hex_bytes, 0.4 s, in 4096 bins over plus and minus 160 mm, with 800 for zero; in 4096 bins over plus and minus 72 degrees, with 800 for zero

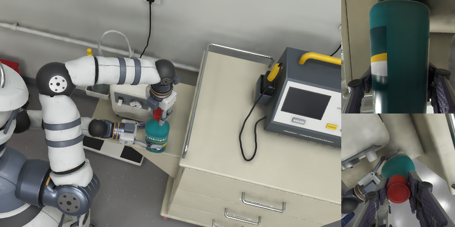R 41 881 502, 1 100 0, 78 -1 -62, 33. L 49 1049 501, 99 17 -3, 3 0 100, 68. Camera 1132, 8 86 50, 100 -9 0

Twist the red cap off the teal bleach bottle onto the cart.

8048037E1800804322D448008008008008008008AA
